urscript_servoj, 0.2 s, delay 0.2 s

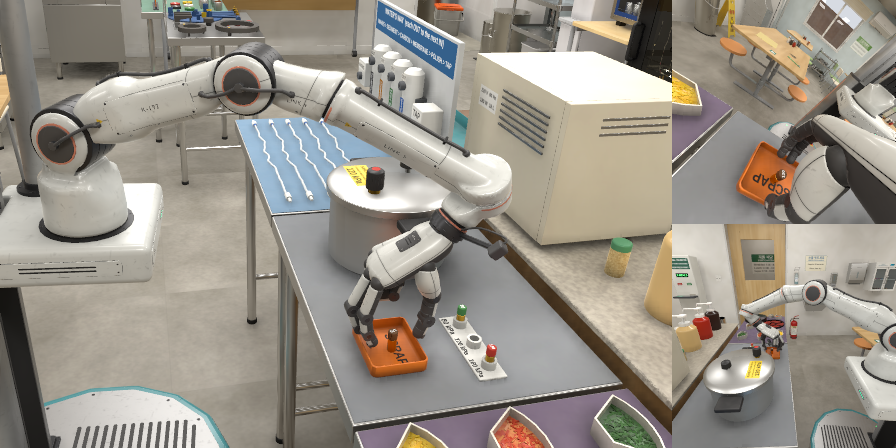R joints 21 62 53 -57 124 116, 605 -283 49, 1 0 -100, -100 -4 -1, 65, tips 21 23 177, 34 109 178, 9 110 178, -14 57 94, -30 56 84. Torso joints 521. Base. Camera 333 -1186 735, 15 87 -46, 99 -15 5
servoj([0.3635, 1.0747, 0.9195, -0.9870, 2.1566, 2.0228])
rq_move(134)
set_thumb([0.021, 0.023, 0.177])
set_index([0.034, 0.109, 0.178])
set_middle([0.009, 0.110, 0.178])
set_ring([-0.014, 0.057, 0.094])
set_little([-0.030, 0.056, 0.084])
set_torso([0.521])
set_base([0.000, 0.000, 0.0000])

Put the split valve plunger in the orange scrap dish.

servoj([0.3638, 1.0044, 0.9305, -1.0478, 2.2500, 1.9504])
set_ring([-0.014, 0.057, 0.093])
